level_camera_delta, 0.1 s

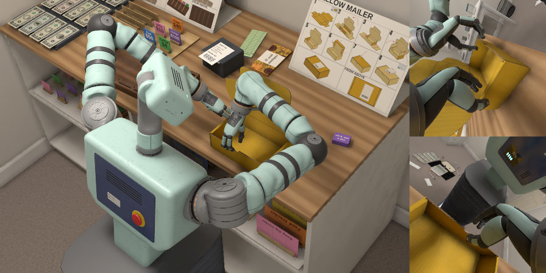R -8 1335 1229, 6 100 7, -73 10 -68, 25, tips 13 21 104, 18 59 105, 4 58 105. L -38 1347 1366, 37 90 25, -77 14 62, 27, tips 13 -20 104, 17 -60 105, 4 -59 105. Base. Camera 2230, -6 72 69, 100 8 0

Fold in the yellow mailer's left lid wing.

R508489499502515502510t500495500i500503500m500505500 L493490506484495501503t500502501i500500500m500498501 B500500500
